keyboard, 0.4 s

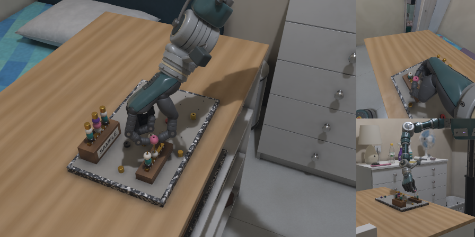R -52 494 461, 10 90 -41, -97 0 -23, 5, tips 17 31 107, 18 59 108, 7 43 69, -10 41 61, -22 40 55. Base. Camera 571, -1 68 73, 100 1 0

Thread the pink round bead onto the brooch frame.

> f19 x2
